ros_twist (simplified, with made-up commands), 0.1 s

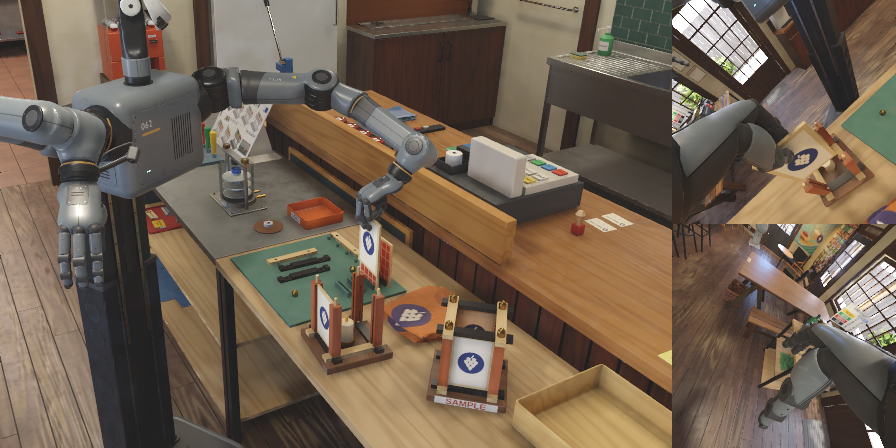R 417 -504 555, 0 0 -100, 64 -77 0, 96, tips 17 -13 122, 29 106 123, 6 107 125, -18 107 121. L 575 216 366, -2 -3 -100, 65 76 -3, 0, tips 17 -37 124, 24 -55 124, 6 -53 125, -13 -42 56. Base. Camera 1273 -1203 1149, -44 78 -45, 87 50 2

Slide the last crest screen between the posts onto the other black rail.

right_twist: {linear: {x: 0.000, y: 0.000, z: 0.000}, angular: {x: 0.00, y: 0.00, z: 0.00}}
right_gripper: {position: 0.096}
right_thumb: {thumb_x: 0.000, thumb_y: 0.000, thumb_z: 0.000}
right_index: {index_x: 0.000, index_y: 0.000, index_z: 0.000}
right_middle: {middle_x: 0.000, middle_y: 0.000, middle_z: 0.000}
right_ring: {ring_x: 0.000, ring_y: 0.000, ring_z: 0.000}
left_twist: {linear: {x: -0.003, y: -0.001, z: -0.059}, angular: {x: 0.00, y: 0.00, z: 0.00}}
left_gripper: {position: 0.000}
left_thumb: {thumb_x: 0.000, thumb_y: 0.000, thumb_z: 0.000}
left_index: {index_x: 0.000, index_y: 0.000, index_z: 0.000}
left_middle: {middle_x: 0.000, middle_y: 0.000, middle_z: 0.000}
left_ring: {ring_x: 0.000, ring_y: 0.000, ring_z: 0.000}
cmd_vel: {linear: {x: 0.000, y: 0.000}, angular: {z: 0.00}}
